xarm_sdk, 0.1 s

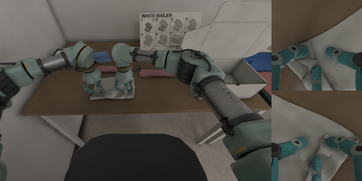R 549 60 22, 5 -1 -100, -100 7 -5, 35, tips 0 -26 147, 22 13 146, -22 13 147. L 542 220 24, 5 0 -100, 100 7 5, 35, tips 0 26 146, 22 -13 147, -22 -13 147. Base. Head 0 50. Camera 104 2 538, 64 0 -77, 0 -100 0
right.set_servo_cartesian([549.3, 59.9, 22.2, -177.1, -0.1, -94.0])
right.set_gripper_position(212)
right.move_thumb(0.0, -25.7, 146.9)
right.move_index(22.1, 12.9, 146.5)
right.move_middle(-22.4, 12.6, 146.7)
left.set_servo_cartesian([542.4, 220.1, 23.6, 177.2, 0.3, 94.2])
left.set_gripper_position(211)
left.move_thumb(0.0, 25.6, 146.4)
left.move_index(22.1, -13.1, 146.6)
left.move_middle(-22.2, -12.7, 146.8)
base.move(0.0, 0.0, 0.0)
head.move(0.0, 50.0)

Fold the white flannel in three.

right.set_servo_cartesian([558.7, 60.4, 22.7, -176.9, -0.1, -94.0])
right.move_index(22.0, 12.9, 146.5)
right.move_middle(-22.7, 13.4, 146.7)
left.set_servo_cartesian([552.7, 221.0, 24.0, 177.1, 0.3, 94.2])
left.set_gripper_position(212)
left.move_thumb(0.0, 26.5, 146.6)
left.move_index(21.8, -13.1, 146.5)
left.move_middle(-22.4, -12.7, 146.7)
base.move(-0.1, 0.0, 0.0)
